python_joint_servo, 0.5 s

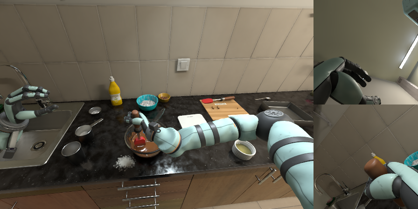R joints 77 44 -86 117 -12 -50 -152, 461 88 241, 9 99 -6, 100 -9 2, 0, tips 10 55 90, 18 37 62, 4 32 57. L joints 96 89 -120 104 -84 -112 -109, 408 256 374, 21 -98 5, 15 -2 -99, 30, tips 13 -18 104, 18 -61 106, 3 -60 105. Torso joints 329. Base. Head -6 33. Camera 109 -5 565, 80 -8 -59, -10 -100 1
right.servo_j([1.340, 0.763, -1.493, 2.039, -0.216, -0.879, -2.661])
right.gripper.move(0.000)
right.move_thumb(0.010, 0.055, 0.090)
right.move_index(0.018, 0.037, 0.062)
right.move_middle(0.004, 0.032, 0.057)
left.servo_j([1.674, 1.562, -2.091, 1.822, -1.463, -1.950, -1.908])
left.gripper.move(0.030)
left.move_thumb(0.013, -0.018, 0.104)
left.move_index(0.018, -0.061, 0.106)
left.move_middle(0.003, -0.060, 0.105)
torso.move(0.329)
base.move(0.000, 0.000, 0.000)
head.move(-0.098, 0.581)

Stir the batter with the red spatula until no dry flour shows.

right.servo_j([1.343, 1.003, -1.542, 2.232, -0.202, -0.835, -2.697])
right.move_thumb(0.014, 0.078, 0.070)
right.move_index(0.017, 0.033, 0.055)
right.move_middle(0.004, 0.034, 0.054)
left.servo_j([1.671, 1.559, -2.090, 1.817, -1.460, -1.954, -1.905])
left.move_index(0.017, -0.061, 0.106)
left.move_middle(0.003, -0.061, 0.105)
head.move(-0.097, 0.580)
